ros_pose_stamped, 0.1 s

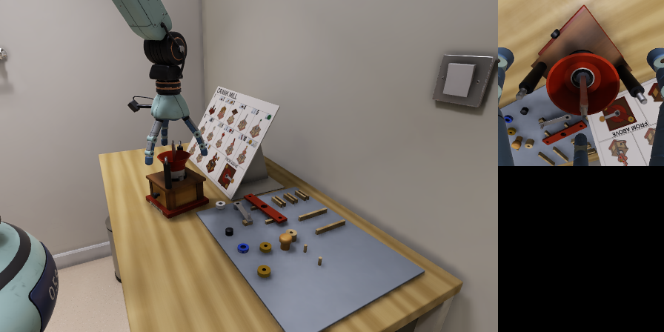R 379 253 160, -1 1 -100, 84 54 0, 142, tips 0 -82 146, 70 41 146, -71 41 147. Base. Camera 210 -494 428, 43 81 -39, 89 -46 3
pose: {position: {x: 0.3791, y: 0.2532, z: 0.1600}, orientation: {x: -0.478, y: -0.878, z: -0.003, w: 0.004}}
gripper: {position: 0.1421}
thumb: {thumb_x: 0.0000, thumb_y: -0.0822, thumb_z: 0.1463}
index: {index_x: 0.0703, index_y: 0.0407, index_z: 0.1465}
middle: {middle_x: -0.0711, middle_y: 0.0407, middle_z: 0.1468}
base: {forward: 0.0000, left: 0.0000, turn_left: 0.000}

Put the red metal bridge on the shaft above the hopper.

pose: {position: {x: 0.3791, y: 0.2532, z: 0.1680}, orientation: {x: -0.478, y: -0.878, z: -0.002, w: 0.004}}
gripper: {position: 0.1373}
thumb: {thumb_x: 0.0000, thumb_y: -0.0742, thumb_z: 0.1463}
index: {index_x: 0.0623, index_y: 0.0367, index_z: 0.1465}
middle: {middle_x: -0.0640, middle_y: 0.0367, middle_z: 0.1468}
base: {forward: -0.0001, left: 0.0000, turn_left: 0.000}
